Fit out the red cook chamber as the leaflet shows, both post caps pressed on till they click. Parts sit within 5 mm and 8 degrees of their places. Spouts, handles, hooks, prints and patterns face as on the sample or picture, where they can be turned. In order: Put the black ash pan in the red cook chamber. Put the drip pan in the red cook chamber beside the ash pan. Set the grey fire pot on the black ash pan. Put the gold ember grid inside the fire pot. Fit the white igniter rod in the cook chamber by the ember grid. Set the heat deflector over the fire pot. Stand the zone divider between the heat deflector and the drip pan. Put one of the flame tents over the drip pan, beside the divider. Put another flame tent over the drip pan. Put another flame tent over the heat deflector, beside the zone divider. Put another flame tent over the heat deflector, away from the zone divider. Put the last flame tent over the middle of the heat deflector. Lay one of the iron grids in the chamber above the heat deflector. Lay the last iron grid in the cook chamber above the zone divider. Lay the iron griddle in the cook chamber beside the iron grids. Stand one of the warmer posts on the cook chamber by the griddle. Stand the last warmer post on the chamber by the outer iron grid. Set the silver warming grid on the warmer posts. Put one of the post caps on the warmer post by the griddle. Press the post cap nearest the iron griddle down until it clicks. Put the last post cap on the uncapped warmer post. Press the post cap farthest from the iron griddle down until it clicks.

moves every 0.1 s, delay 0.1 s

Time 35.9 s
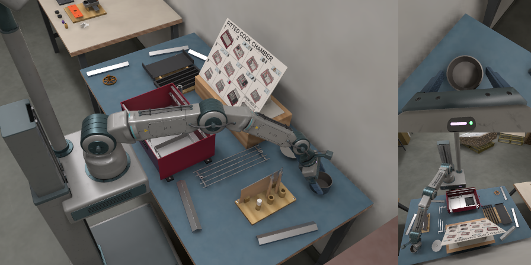C547 R619806465554583483470500405100e508721474

R500500500499500500460
R500500500500500500460
R500500500500500500490
R499498500500500500490
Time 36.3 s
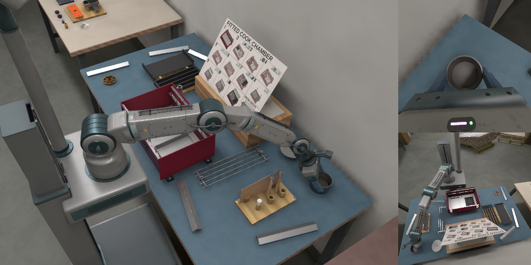C547 R619806465554583483470499405078e508722474

R497488502500498500490
R492475505500496500500
R480466512500493500500
R466464519500489500500
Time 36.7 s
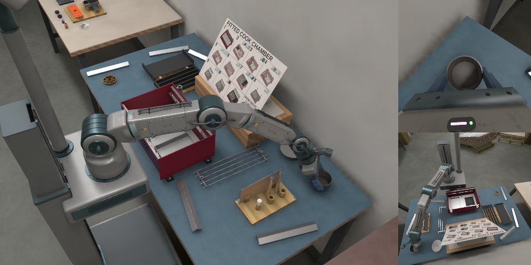C547 R617800466554583485474499403078e505709475

R458467523500487500500
R455471524500485500500
R454475525500484501500
R454475525500483501500
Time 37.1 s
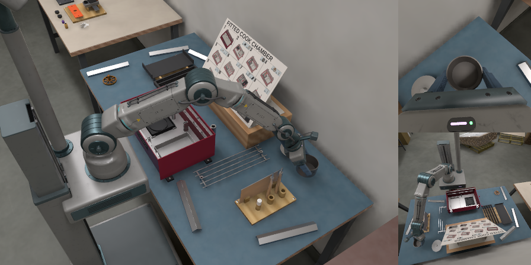C547 R599787476557582496494499400078e495683474

R454475524501482500500
R454476524501481500500
R455478523500480500500
R456479523500480501500
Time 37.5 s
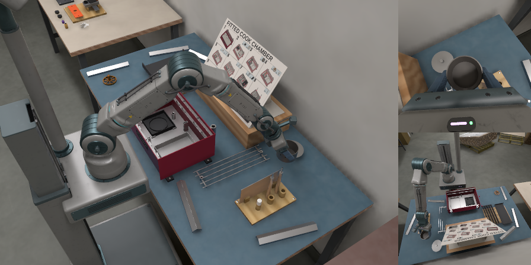C547 R577776488555582513524499403078e484666465

R457480523500480501500
R458482523500480500500
R458484523501480500500
R458486522501481500500
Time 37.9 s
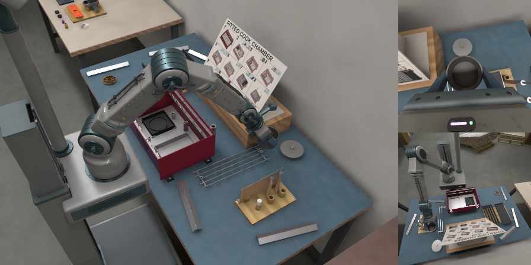C547 R561769497550583526548499412078e475658453

R458487521500481500500
R458488522500480500500
R458490522501480500500
R458491521501480501500
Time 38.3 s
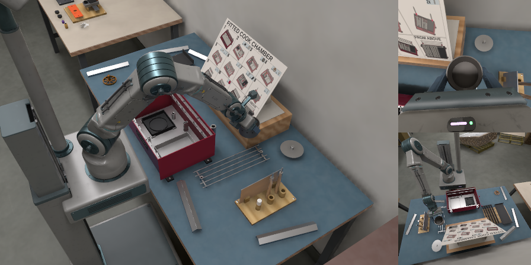C547 R543764506540583539571499430078e468655443

R458493521500481501500
R457494521500481500500e497505478
R456496522501480500500e499507478
R456497521501480500500e501508482
